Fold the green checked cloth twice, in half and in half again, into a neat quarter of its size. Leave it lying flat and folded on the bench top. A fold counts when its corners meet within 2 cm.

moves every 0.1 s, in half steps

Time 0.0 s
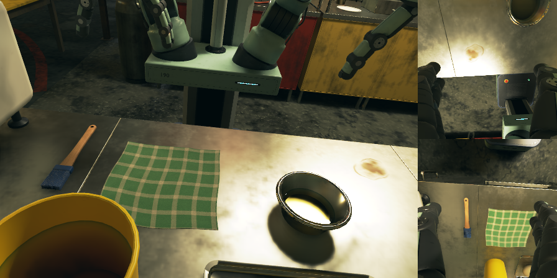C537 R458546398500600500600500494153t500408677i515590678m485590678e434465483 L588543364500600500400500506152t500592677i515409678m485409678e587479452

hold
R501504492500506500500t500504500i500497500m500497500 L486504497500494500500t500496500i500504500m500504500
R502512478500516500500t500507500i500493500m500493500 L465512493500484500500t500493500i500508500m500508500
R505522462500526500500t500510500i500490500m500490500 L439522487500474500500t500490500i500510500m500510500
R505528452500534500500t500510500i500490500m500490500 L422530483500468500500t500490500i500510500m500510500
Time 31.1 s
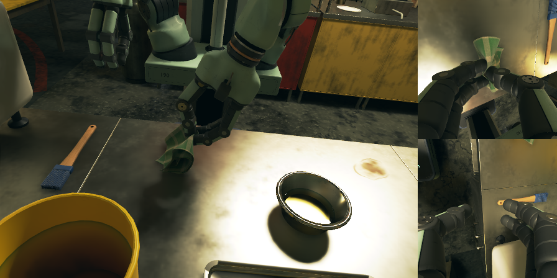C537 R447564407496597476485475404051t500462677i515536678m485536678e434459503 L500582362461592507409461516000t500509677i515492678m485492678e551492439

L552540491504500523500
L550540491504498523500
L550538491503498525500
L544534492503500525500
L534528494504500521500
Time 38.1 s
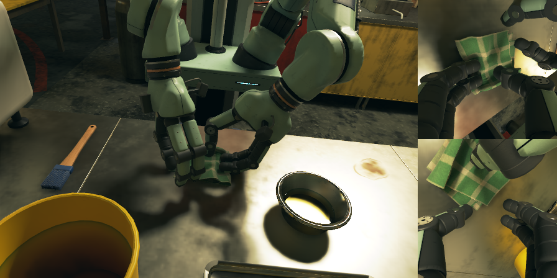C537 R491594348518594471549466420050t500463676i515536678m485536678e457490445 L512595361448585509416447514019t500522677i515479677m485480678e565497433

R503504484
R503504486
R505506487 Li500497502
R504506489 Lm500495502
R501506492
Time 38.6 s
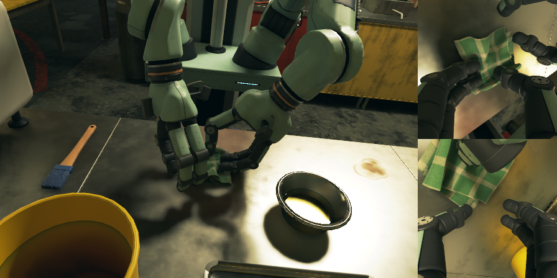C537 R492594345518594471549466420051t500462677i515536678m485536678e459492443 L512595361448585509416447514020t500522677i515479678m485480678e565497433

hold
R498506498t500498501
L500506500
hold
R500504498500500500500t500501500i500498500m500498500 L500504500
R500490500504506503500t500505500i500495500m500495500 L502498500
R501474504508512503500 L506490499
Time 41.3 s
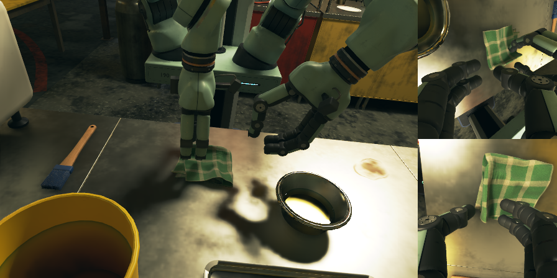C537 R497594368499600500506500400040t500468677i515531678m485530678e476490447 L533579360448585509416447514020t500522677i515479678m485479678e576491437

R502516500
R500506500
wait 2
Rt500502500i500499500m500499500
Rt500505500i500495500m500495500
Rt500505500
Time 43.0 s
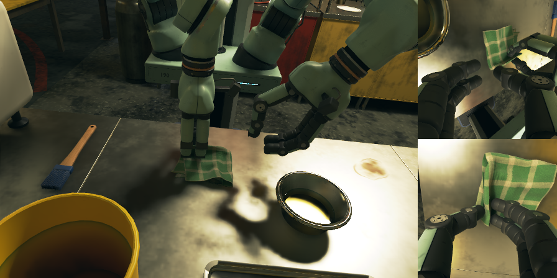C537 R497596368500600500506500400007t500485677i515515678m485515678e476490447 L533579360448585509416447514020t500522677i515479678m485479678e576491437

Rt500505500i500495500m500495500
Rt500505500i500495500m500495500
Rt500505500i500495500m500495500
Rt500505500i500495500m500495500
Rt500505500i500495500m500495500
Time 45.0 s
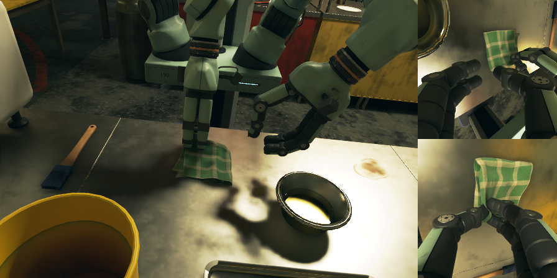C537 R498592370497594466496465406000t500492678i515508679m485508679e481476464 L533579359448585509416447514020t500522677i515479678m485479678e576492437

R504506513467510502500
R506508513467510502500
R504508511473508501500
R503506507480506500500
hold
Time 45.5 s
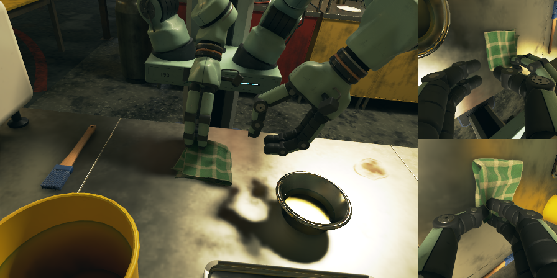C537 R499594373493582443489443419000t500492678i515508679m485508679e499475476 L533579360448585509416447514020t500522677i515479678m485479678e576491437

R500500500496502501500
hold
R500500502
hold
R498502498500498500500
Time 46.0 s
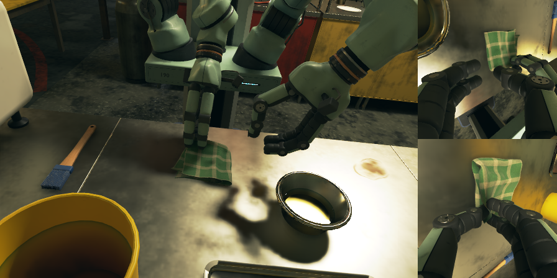C537 R499594373492581442489441420000t500492678i515508679m485508679e501476478 L533579359448585509416447514020t500522677i515479678m485479678e576491437

R501502494500494500500
R502504490498492500500
R502504490498492500500
R500504488498492500500
R501502486498492500500
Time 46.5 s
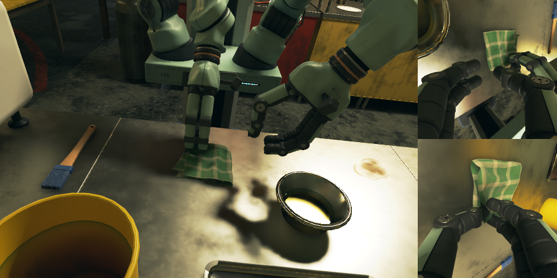C537 R499595370495580441494440420000t500492678i515508679m485508679e499476475 L533579360448585509416447514020t500522677i515479678m485479678e576491437

R500500488498492500500
R501500492500494500500
R501500496
hold
hold
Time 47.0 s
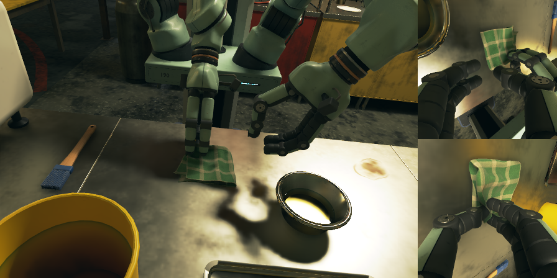C537 R500595368498580440497440420000t500492678i515508679m485508679e496476473 L533579359448585509416447514020t500522677i515479678m485479678e576491437

L498500498
L491502484497506495500t500503500i500497500m500497500
L479504470492512490500t500507500i500493500m500494500
L462508454484520485500t500510500i500490500m500490500
L451510446481524480500t500511500i500489500m500489500
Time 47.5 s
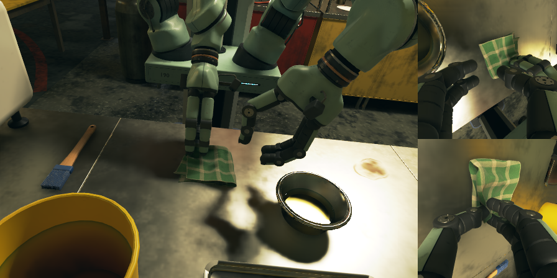C537 R500595368498580440497440420000t500492678i515508679m485508679e496476473 L528580352456589507415456527035t500529677i515472678m485472679e570496434

L442510449482526478500t500509500i500491500m500490500
L437512454480524478500
L434514461480524478500
L432514469480526478500
L433516477480526478500
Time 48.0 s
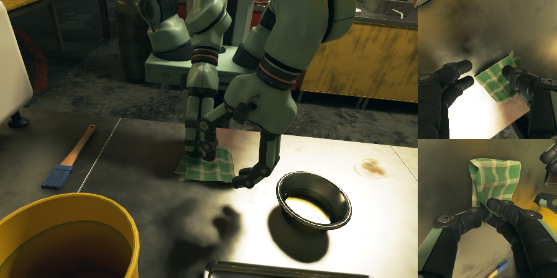C537 R500595368498580440497440420000t500492678i515508679m485508679e496476473 L512584341476597500418480553049t500537677i515465678m485464679e552508428

L438516484480526478500
L442516493479526480500
L445516502479526480500
L452516516480524478500
L461514523480524478500
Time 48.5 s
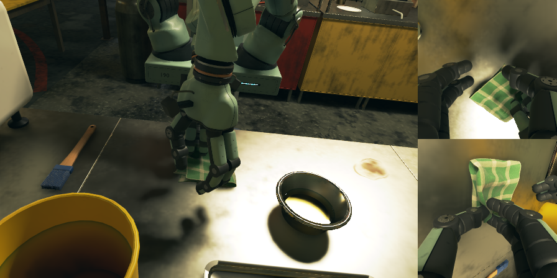C537 R500595368498580440497440420000t500492678i515508679m485508679e496476473 L498589342493599486431506572049t500537677i515465678m485464679e537508432

L473512524485520483500
L486508520490514490500
L496504511495506495500
hold
L500500500500500500500
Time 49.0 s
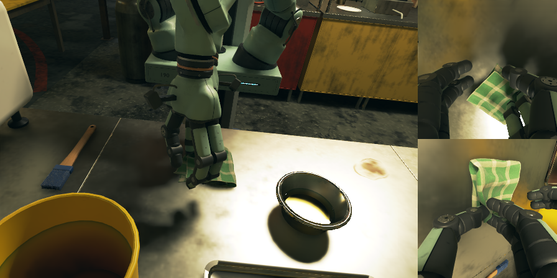C537 R500595368498580440497440420000t500492678i515508679m485508679e496476473 L496590345499598479438516577049t500537677i515465678m485464679e532502438

hold
L500502500
L502510502
L504520503
L504522501
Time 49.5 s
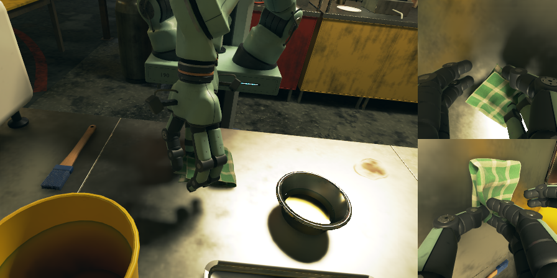C537 R500595368498580440497440420000t500492678i515508679m485508679e496476473 L496593345499598479438515577049t500537677i515465678m485464679e532502438

L502522500
L500518500
L498514502
L500510500t500501500
L500510500
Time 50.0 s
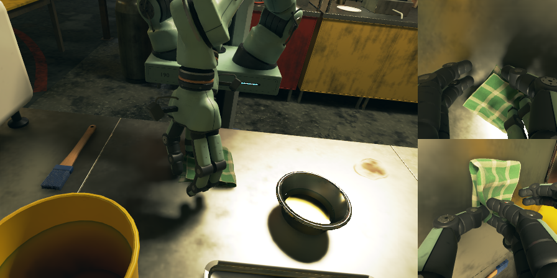C537 R500595369498580440497440420000t500492678i515508679m485508679e496476473 L496595345498598480438515577048t500536676i515465678m485464679e532503437

hold
Lt500502501
Rt500513494 Lt500503501
R500498498502500500500t500508496i500494497m500493497
R499496496506502501500t500498498i500503499m500502498 Lt500504501
R499494494508502499500t500490499i500509499m500509499
R499494494508502499500t500488499i500511499m500510499
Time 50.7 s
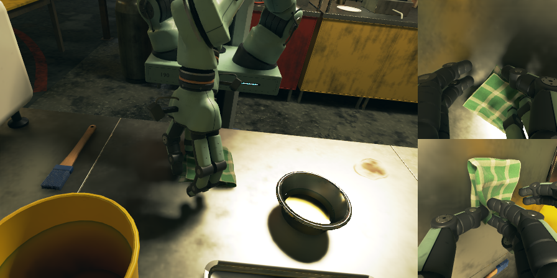C537 R500594368497582443496443418000t500489676i515510678m485510678e493476471 L496596345498598480438515577049t500536676i515465678m485464679e532503437

R499494492508502499500i500509500m500509500 Lt500504501
R501496494508500499500m500504500
R499500496t500499500i500501500
R500504498 Lt500505502
R500508500
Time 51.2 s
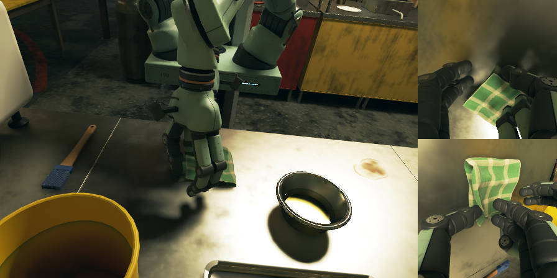C537 R500594367497585447496447415016t500480676i515518678m485518678e489476469 L496596345498598480438515577049t500536676i515465678m485464679e532503437

R500508500
R498506500 Lt500505501
hold
hold
R500504500 L498508502
R500506498 L498506502t500505501
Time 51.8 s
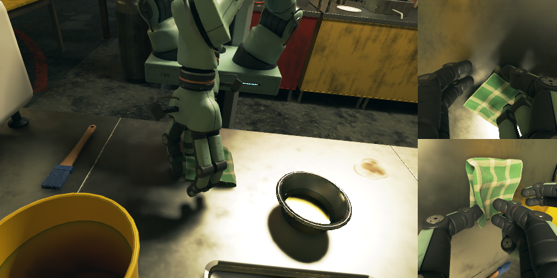C537 R500595367497585447496447415015t500481676i515518678m485518678e490476469 L496595345498598480438515577049t500536677i515465678m485464679e532503437

hold
R500504500t500498501
R500504502
R501504506t500497502 Lt500506501
R502504509
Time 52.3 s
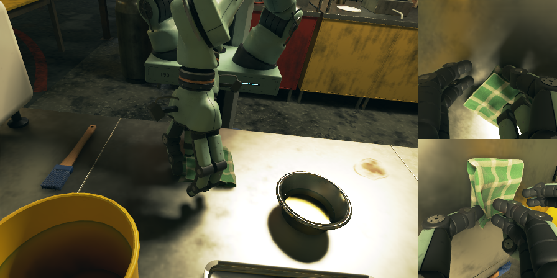C537 R500595367497585447496447415013t500483675i515518678m485518678e490476469 L496595345498598480438515577049t500537677i515465678m485464679e532503437

R504502513t500496502
R504502513t500495502
R504504513t500494502 L498506502
R504504511t500494502
R502504509t500493502
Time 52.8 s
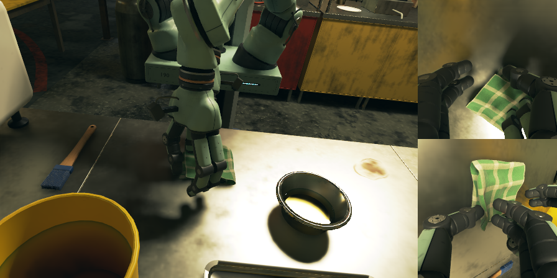C537 R500595370497585447496447416013t500483676i515518678m485518678e492475471 L496595345498598480438515577050t500537677i515465678m485464679e532503437

hold
R502504502t500492502 Lt500504501
hold
R500504502t500492503
Rt500492503
hold
Rt500492503
Le505500497
Le514502492
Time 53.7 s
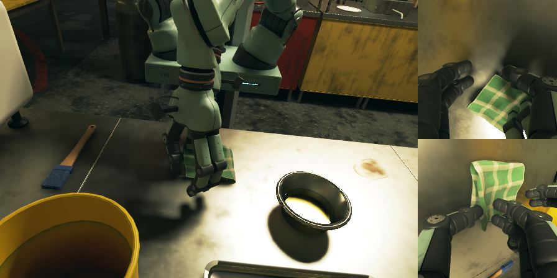C537 R501595371497585447496447416015t500481676i515518678m485518678e492475472 L496595345498598479438515577050t500537677i515465678m485464679e533503437

Rt500492502 Le520502491
Le520502490
Rt500491502 Lt500503501e518502489
R501504504498502500500t500501501i500498500m500497500 L498506500500500498500
R503498515494506501500t500504500i500496500m500495500 L498506500503500494500e496516491
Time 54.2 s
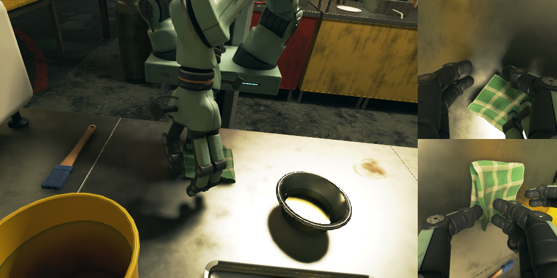C537 R501595371497584446495446416014t500481676i515518678m485518678e492475472 L496595345498598480438515577050t500537677i515465678m485464679e537504435

R502488521492506501500 L496506497504498491500e486526489
R503478519494504501500t500505500i500496500m500495500 L498506498506498491500
R497472508t500505500i500496500m500495500 L496508497506498491500t500503501
R495476493i500496500m500495500 L496508497506498491500
R491484480t500505500i500496500m500495500 L498508500503498492500
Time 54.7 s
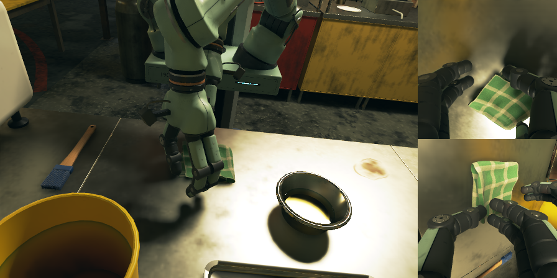C537 R500590374495582443493443418001t500488676i515512678m485510678e496473479 L496595345506599485438515577051t500538677i515465678m485464679e533511432

R491498470t500505500i500496500m500495500 L498508500
R491510472t500503500i500496500m500498500 Lt500503501
R495518481t500502499i500499500m500498499 L500508500500500498500
R497522493t500505498i500496499m500495498
R499520504t500508496i500494497m500493497
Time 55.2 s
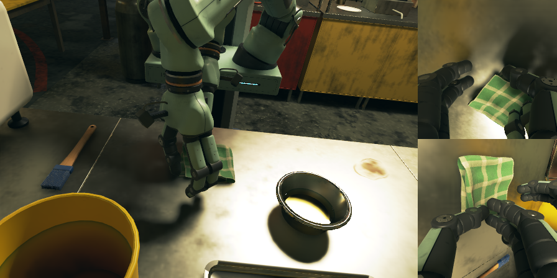C537 R499592369495582443493443418000t500492676i515508678m485506678e495475473 L495595345507599486438515577050t500537677i515465678m485464679e532513431

R500518512t500509496m500492497 Lt500503501
R501514514
R501512514i500495498
R501508508
R501506504
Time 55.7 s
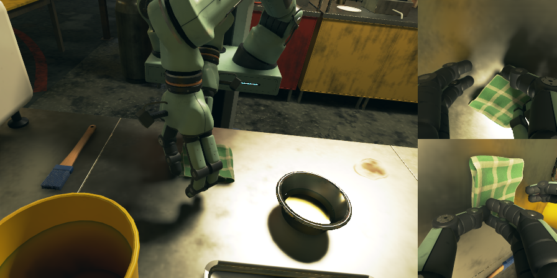C537 R499595372495582443493443418000t500494675i515506677m485505677e497476474 L495595345507599487438515577050t500537677i515465678m485464679e532513431

Lt500503500
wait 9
Lt500502501
hold
hold
hold
hold
hold
Lt500503501
hold
hold
hold
hold
hold
hold
R500504500
R500506500
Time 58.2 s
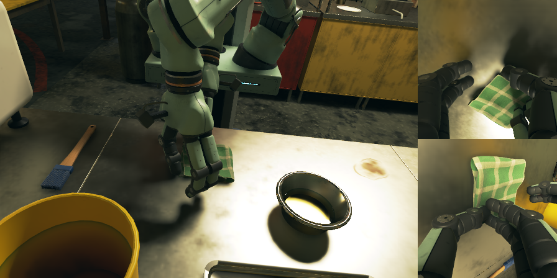C537 R499596372495582443493443418000t500494675i515506677m485505677e498476474 L495595345507599486438515577050t500537677i515465678m485464679e532513431

R500506502
R499504506
R501504508
R501504508
R501504508
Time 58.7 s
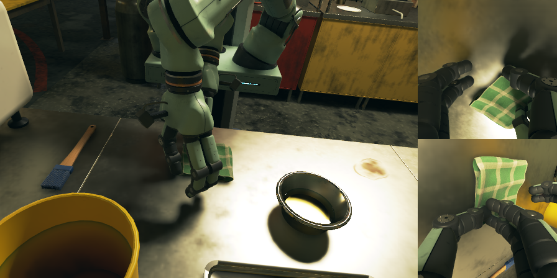C537 R499597374495582443493443418000t500495675i515506677m485505678e498476475 L495595345507599486438515577050t500537677i515465678m485464679e532513431

R501504508
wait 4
Lt500502502
hold
Lt500502501
hold
hold
hold
